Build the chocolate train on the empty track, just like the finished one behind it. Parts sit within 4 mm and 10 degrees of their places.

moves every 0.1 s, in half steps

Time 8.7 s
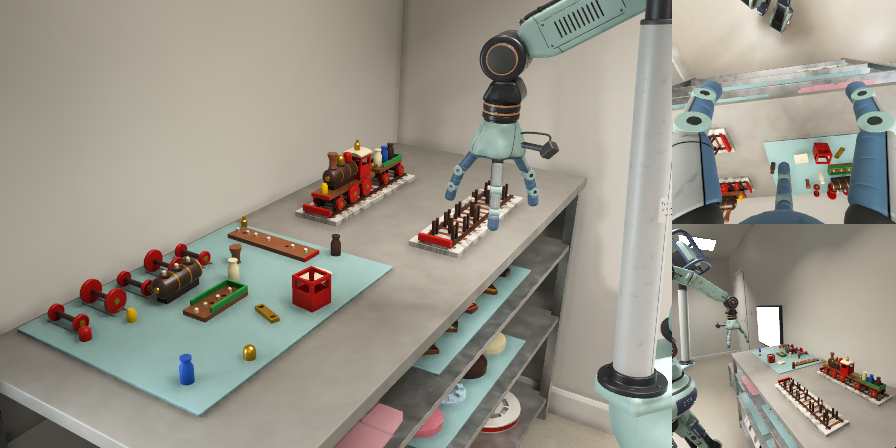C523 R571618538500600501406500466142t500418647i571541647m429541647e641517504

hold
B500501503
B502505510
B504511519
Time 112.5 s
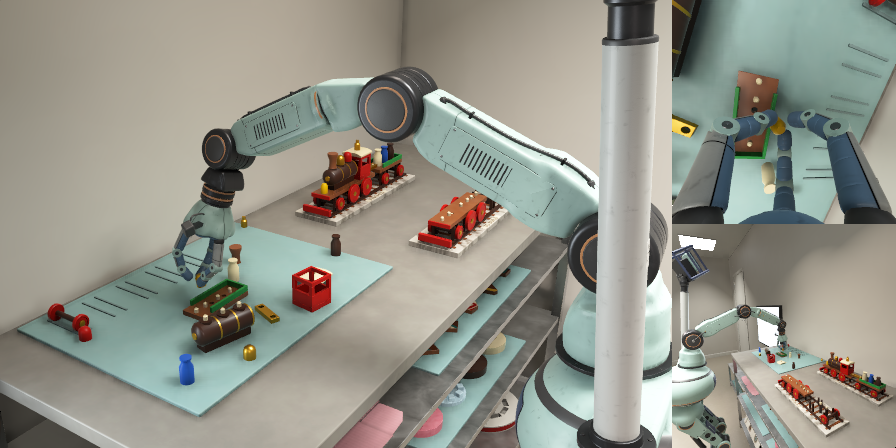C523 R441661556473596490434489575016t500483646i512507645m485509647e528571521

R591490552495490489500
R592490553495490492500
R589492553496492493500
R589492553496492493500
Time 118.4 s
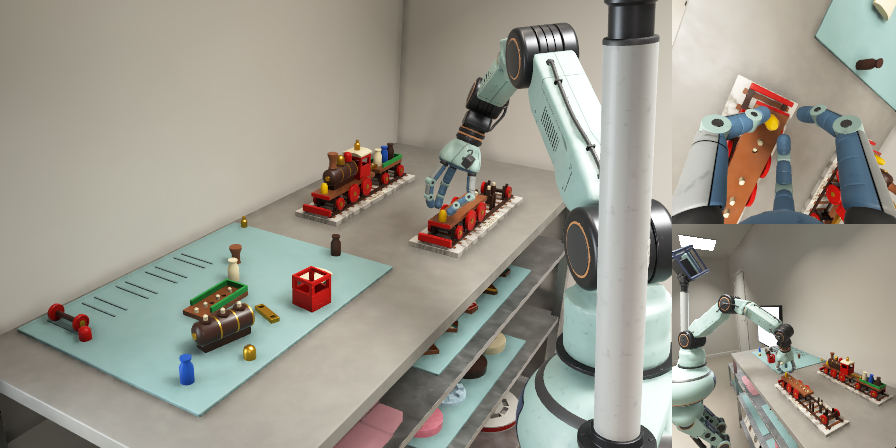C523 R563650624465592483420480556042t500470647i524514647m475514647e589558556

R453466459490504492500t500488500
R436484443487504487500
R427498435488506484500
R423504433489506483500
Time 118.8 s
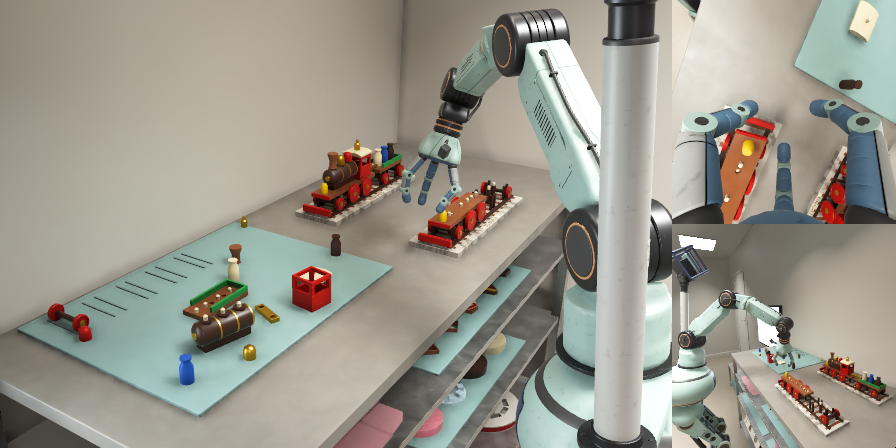C523 R550646613472593477421492561067t500459647i536521647m464520647e581552550

R422506428489504483500
R422506428492502484500
R423506430495502484500
R422506431497502483500
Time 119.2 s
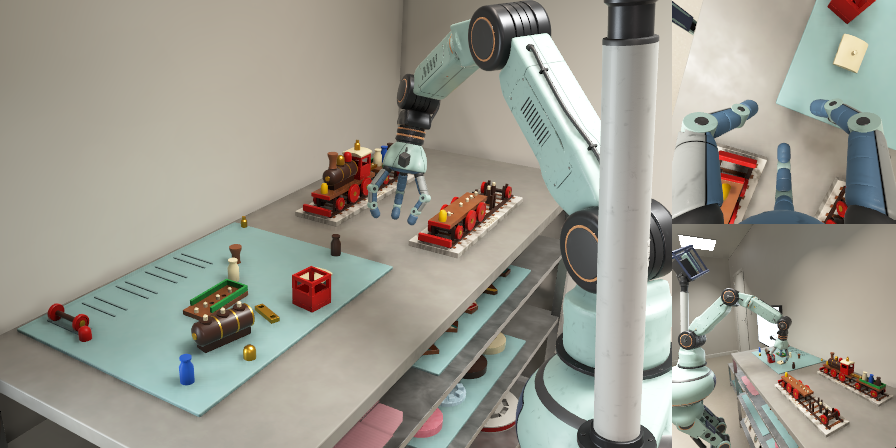C523 R533647597484595472422505563067t500458647i536521647m464521647e571548542

R424506432499502484500
R423506430500502486500
R423504430502500487500
R423506430502500487500
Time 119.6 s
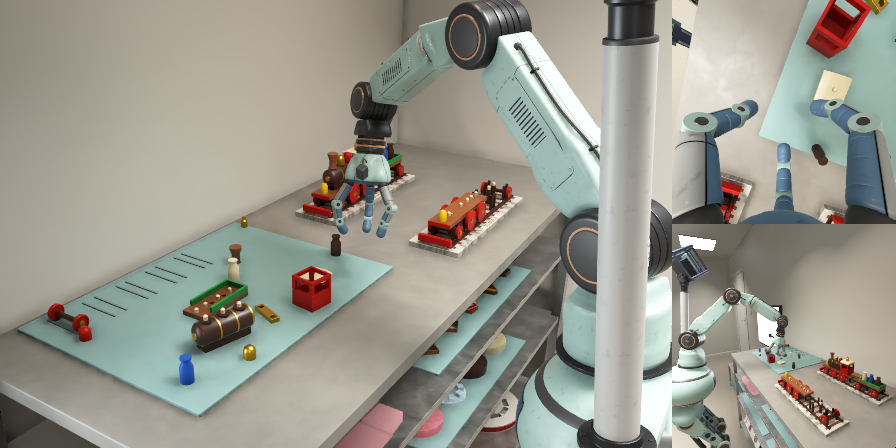C523 R517649582495596473424514564067t500458647i536521647m464521647e561547534

R422506428504500488500
R425506429508500490500
R425506429509500492500
R422506428507500493500
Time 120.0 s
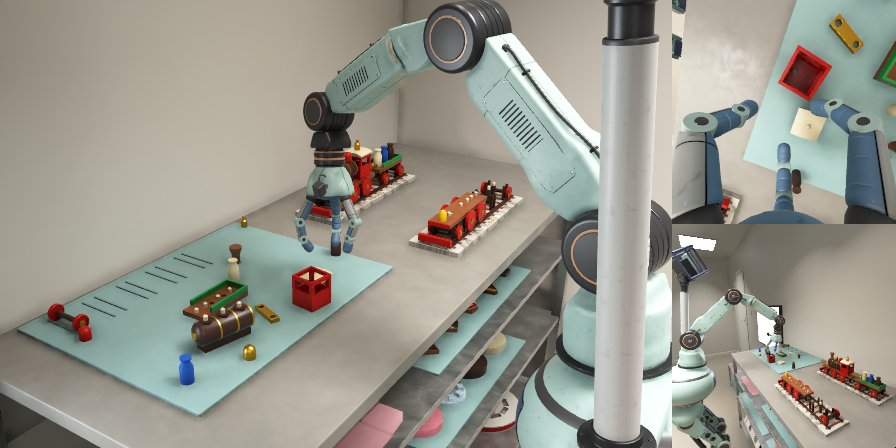C523 R500650566503598479426516565067t500458647i536521647m464521647e551546526

R423506430508502495500
R425506429510502496500
R424504427511502498500
R424504427512504500500
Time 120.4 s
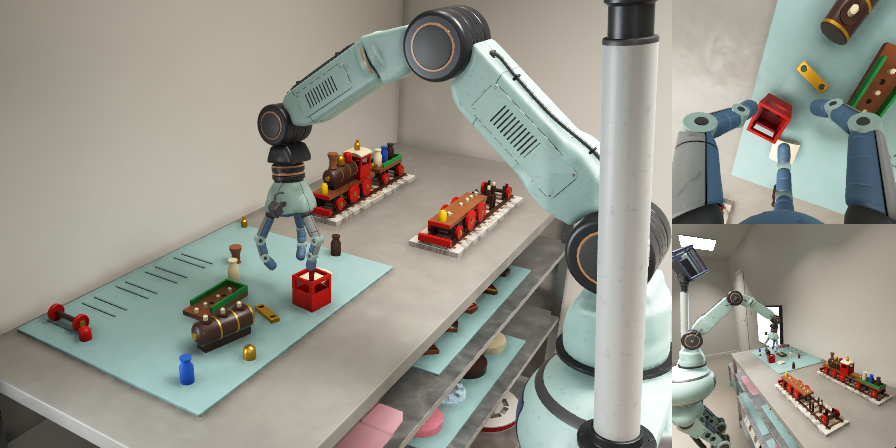C523 R483651550506599486427514567067t500458647i536521647m464521647e543548517

R425506429513504502500
R425506429511504503500
R425506429510504505500
R429506431510506505500
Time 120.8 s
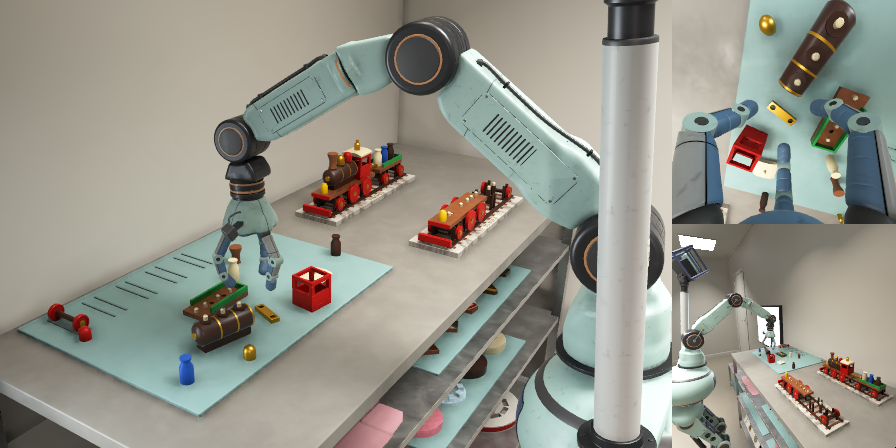C523 R466653535504600495429507570067t500458647i536521647m464521647e535551509

R438504438510506505500
R451506451507504507500
R466510467504504507500
R482514483502502503500
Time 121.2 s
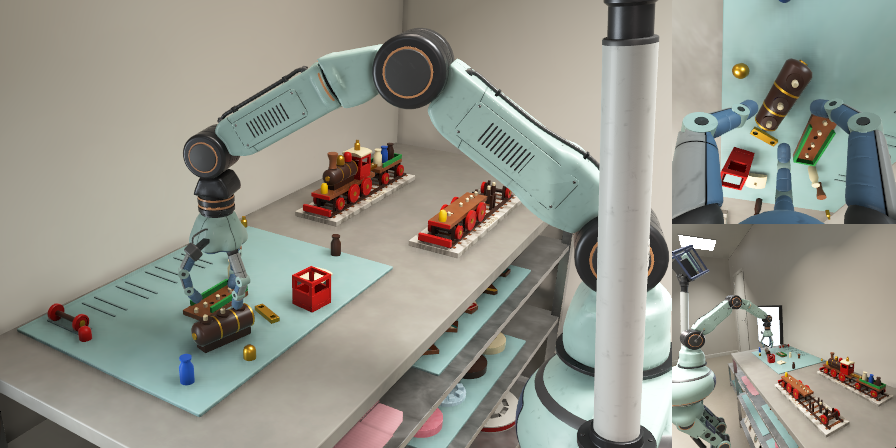C523 R455654524500600501432500573067t500458647i536521647m464521647e530554502

R492510495
hold
hold
hold
